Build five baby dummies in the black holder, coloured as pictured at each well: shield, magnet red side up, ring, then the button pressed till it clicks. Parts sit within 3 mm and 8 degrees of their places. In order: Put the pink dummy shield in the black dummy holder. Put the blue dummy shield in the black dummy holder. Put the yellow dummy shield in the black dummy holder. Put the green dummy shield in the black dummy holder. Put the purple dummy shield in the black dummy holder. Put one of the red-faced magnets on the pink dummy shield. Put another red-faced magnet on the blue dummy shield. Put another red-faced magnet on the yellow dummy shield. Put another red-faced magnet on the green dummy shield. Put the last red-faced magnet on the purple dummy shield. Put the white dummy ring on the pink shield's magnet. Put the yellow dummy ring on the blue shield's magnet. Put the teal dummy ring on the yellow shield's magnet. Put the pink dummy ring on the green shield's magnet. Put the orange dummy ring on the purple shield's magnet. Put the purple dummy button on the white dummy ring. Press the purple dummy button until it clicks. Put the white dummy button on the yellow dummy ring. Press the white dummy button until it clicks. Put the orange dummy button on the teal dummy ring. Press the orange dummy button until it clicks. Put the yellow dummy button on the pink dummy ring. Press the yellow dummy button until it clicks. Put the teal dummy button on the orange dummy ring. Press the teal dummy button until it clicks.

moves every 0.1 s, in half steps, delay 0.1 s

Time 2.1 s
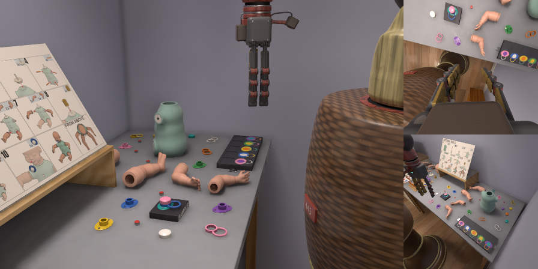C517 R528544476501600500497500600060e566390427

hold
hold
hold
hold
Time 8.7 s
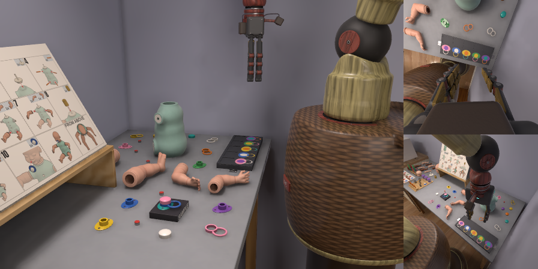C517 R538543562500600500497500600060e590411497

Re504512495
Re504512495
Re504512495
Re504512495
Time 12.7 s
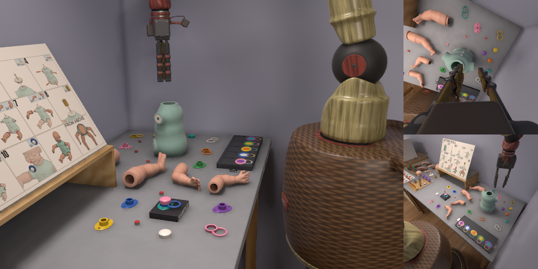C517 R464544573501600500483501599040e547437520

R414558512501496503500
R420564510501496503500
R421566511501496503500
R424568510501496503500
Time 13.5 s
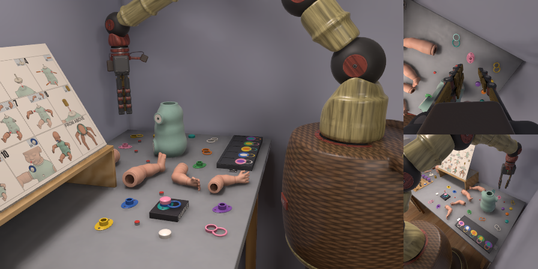C517 R427575578501600499477501597040e516467531

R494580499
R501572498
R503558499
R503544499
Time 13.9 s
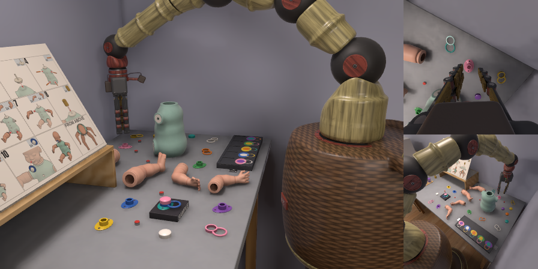C517 R425592578501600499477501597040e511477533

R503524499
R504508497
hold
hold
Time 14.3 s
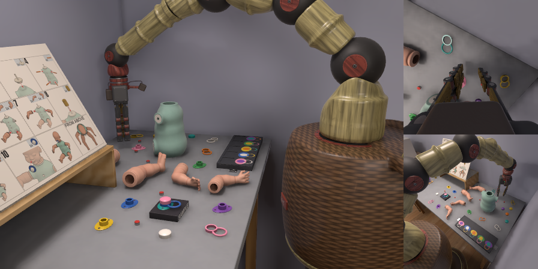C517 R425597578500600500477500597040e509481534

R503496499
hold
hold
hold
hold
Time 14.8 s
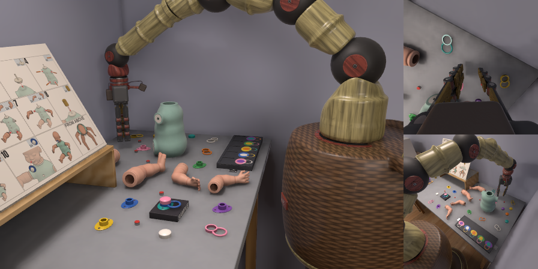C517 R425597578500600500477500597040e509481534

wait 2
R502496496502502501500
R503496495502508501500
R504496491500522500500
R506494487500536500500
R506496483500550500500
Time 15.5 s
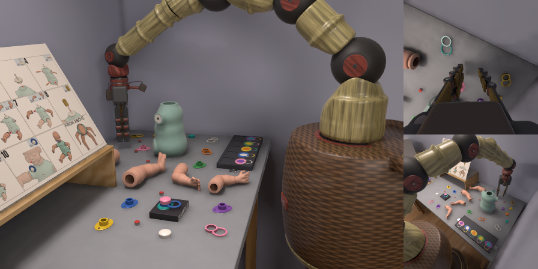C517 R425598577500600500484500599040e509480534

R507496481500560500500
R510498480500566500500
R510496480500568500500
R512494479500568500500
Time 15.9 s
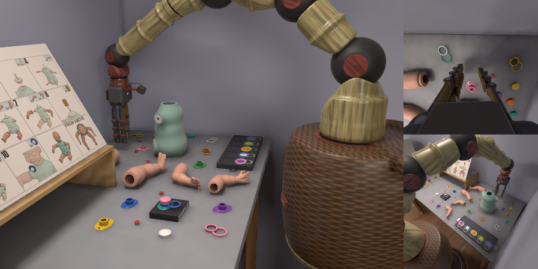C517 R426598574500600500527500596040e510478532

R514494480500568500500
R513496482500568500500
R515496483500568500500
R517496484500568500500
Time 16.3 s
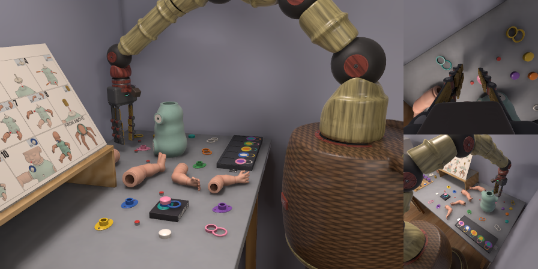C517 R428597570499600500566500575040e512475530

R519496485500568500500
R519496489500568500500
R522498491499568497500
R522496495500568500500
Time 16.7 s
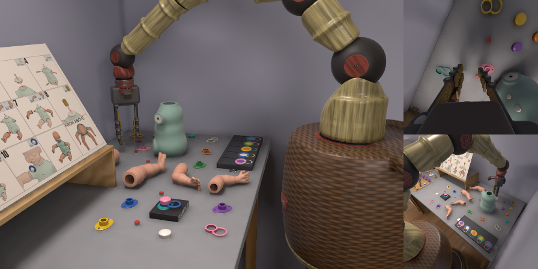C517 R432597567499600500596501527040e513472528

R521494497500568500500
R522496500500568500500
R521496502500568500500
R522498504500568500500
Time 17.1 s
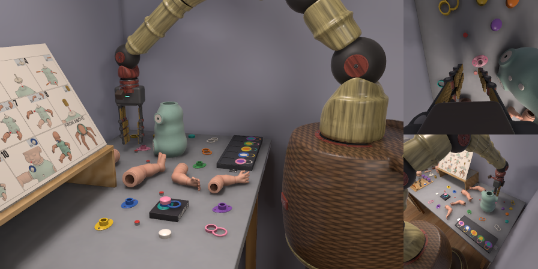C517 R436597567500600500598500483040e516469528

R522496506500568500500
R521494508500568500500
R521496508500568500500
R519496507501564498500
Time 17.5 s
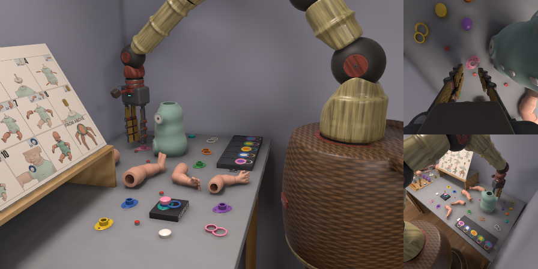C517 R440597568499600500573501432040e518467529

R515496505501556498500
R512496503500542500500
R508496502500526500500
R506496501500512500500
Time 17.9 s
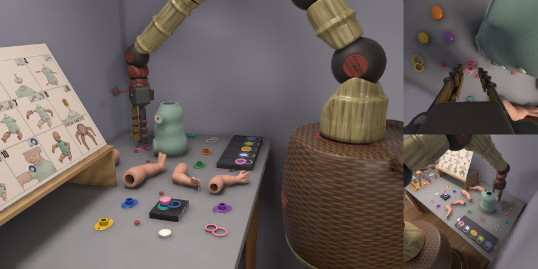C517 R443598570500600500542500409040e519467530

R503496499500504500500
hold
hold
R504496497
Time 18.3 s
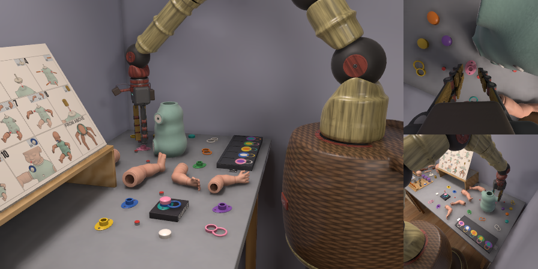C517 R444598570500600500534500406040e520466530

hold
hold
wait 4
R503496499500496500500
R503496499500488500500
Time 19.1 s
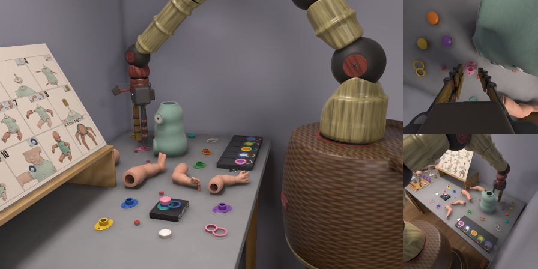C517 R444598570500600500534500406040e520466530

R501496498500480500500
R501498498502474501500
R500504500502470501500
R501512498500472500500
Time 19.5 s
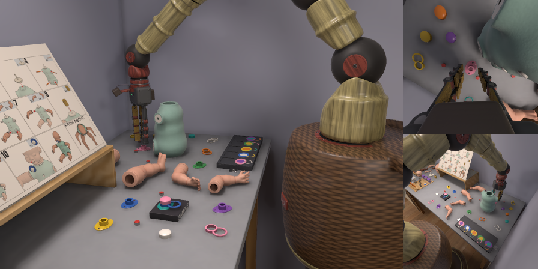C517 R444598570500600501549501413040e520466530

R501516498500478500500
R501518498500486500500
R503514499
R503508499
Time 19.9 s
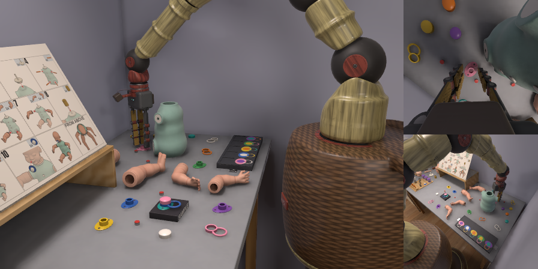C517 R444602571500600500561500421040e518469530

R501500498
hold
R503496499500500500474
R503498499
hold
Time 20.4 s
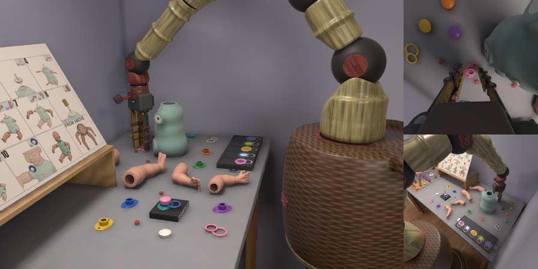C517 R444603571500600500561500421040e518470531

hold
hold
hold
hold
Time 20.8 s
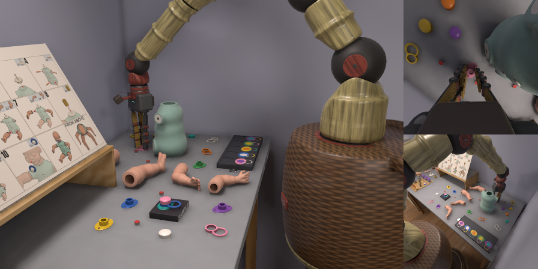C517 R444603571500600500561500421019e518470531

hold
hold
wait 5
R502486496
R502470496
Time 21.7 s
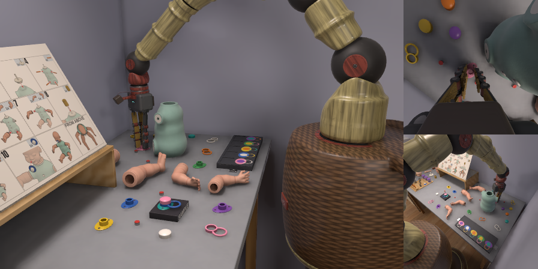C517 R444603571500600500561500421018e518470531

R503444490499496502500
R502424477500492500500
R504418451500486500500
R505426427500480500500
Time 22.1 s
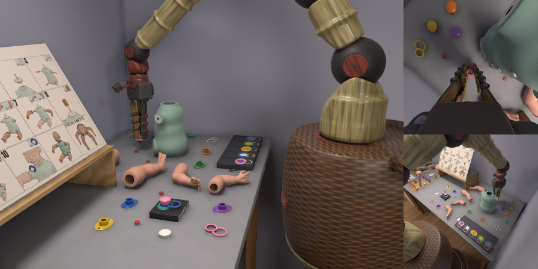C517 R444591567500600500564501423018e521464528

R510450407501474498500
R512472397499470497500
R519490393498468499500
R524496396498468499500
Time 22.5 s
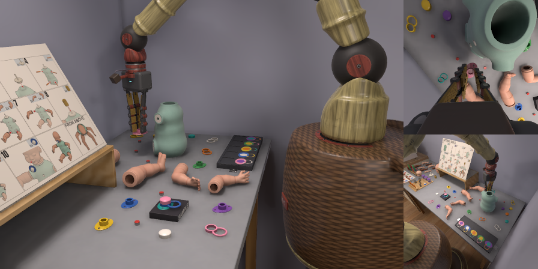C517 R445582550500600501576501435018e526453517

R536498398498470499500
R547496403498470499500
R561496412498468499500
R573496422498468499500
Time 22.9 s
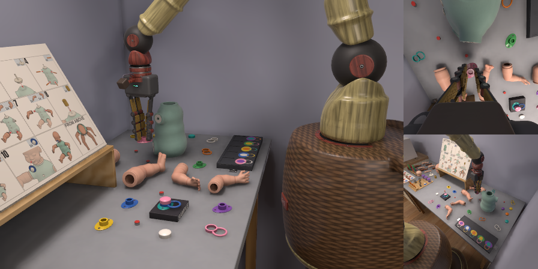C517 R453582526500600501591501458018e532447506

R588498443498468499500
R599498461498468499500
R605498485498470499500
R608498501498470499500
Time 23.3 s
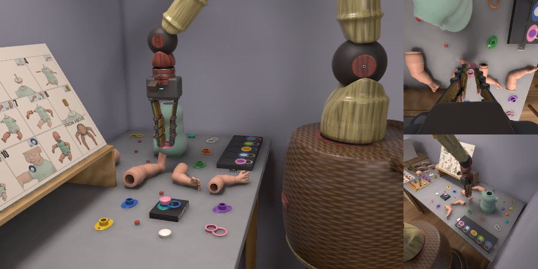C517 R470582515499600501598501478018e544439499

R605502518498468499500
R604508528499468497500
R600520537501470498500
R595534542501470498500
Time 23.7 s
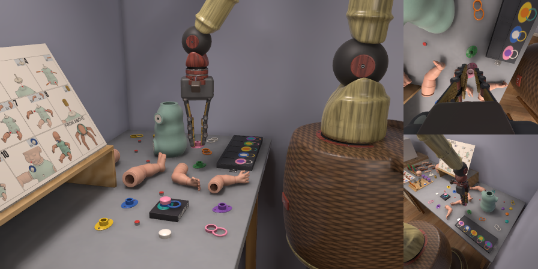C517 R495584518499600500600501504018e558434499

R588542543501472498500
R580542541501474498500
R559534533503480499500
R538524523503488499500
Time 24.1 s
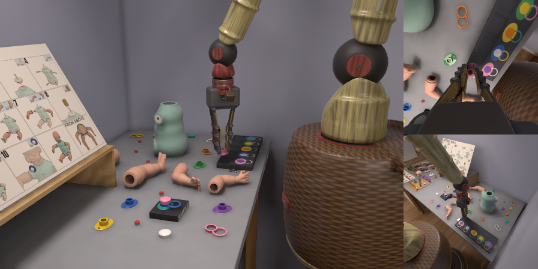C517 R513593527500600499597501524018e563435504

R519512511e499512506
R509506504501498498500
hold
hold
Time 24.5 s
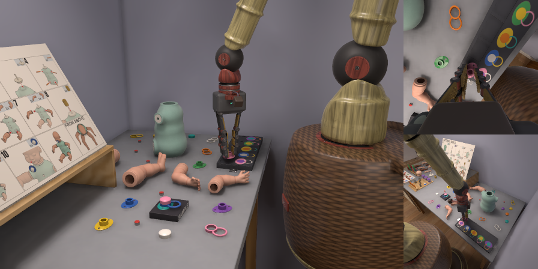C517 R517596529500600500596500528018e563437505

hold
hold
hold
R502498501
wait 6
R500498500
R498498499
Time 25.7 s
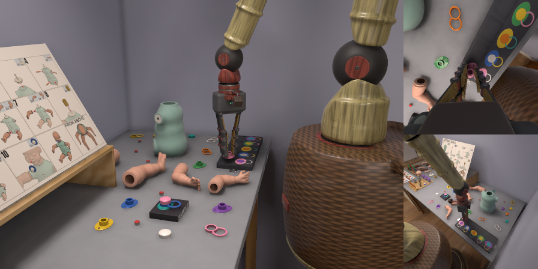C517 R516596529500600500596500528018e563437505

R495502497
R495506497
R496510498
R500510500
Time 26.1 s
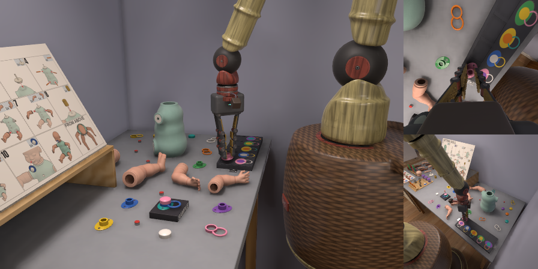C517 R515598529501600500596499528018e562437506

R502510501
R503506499
R501502498
R501500498
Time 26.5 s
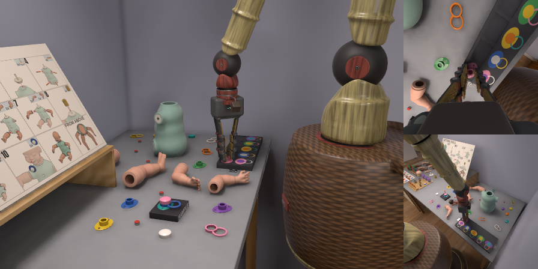C517 R515600529500600500596500528018e560439507

R503500499499500502500
hold
hold
R503498499500500500510
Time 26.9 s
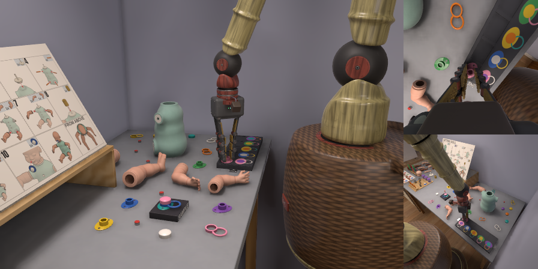C517 R515600529500600500596500528018e560439507

R503498499500500500511
hold
hold
hold
hold
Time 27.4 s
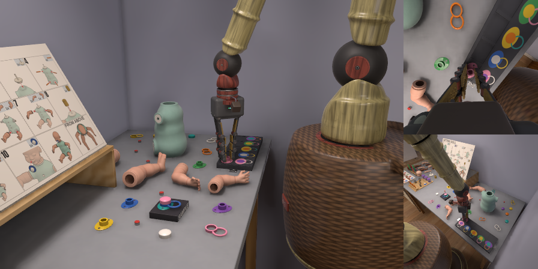C517 R515600529500600500596500528020e560439507

hold
hold
hold
R502488501
R500474500500500500510
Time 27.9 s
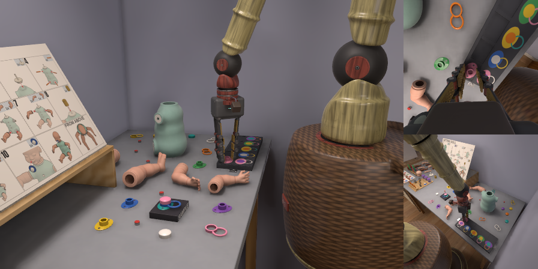C517 R515600529500600500596500528029e560439507

R496452494
R489436486500498500500
R473438469500496500500
R455450451500496500500
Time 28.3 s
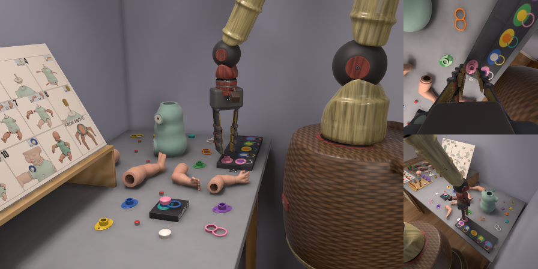C517 R514591528500600500596500529029e566434503

R439468439498494499500
R431486431498494499500
R426496428498494499500
R427498427500492500500
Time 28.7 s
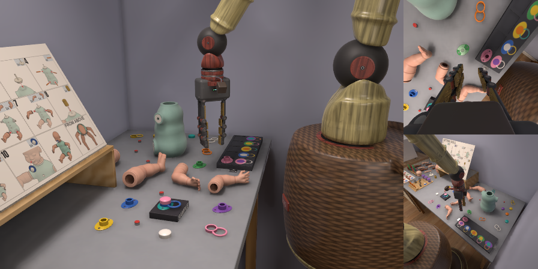C517 R501584516500600501595500532039e564433498

R428498425499492502500
R429498426497492501500
R429498427497494501500
R427500427497494501500
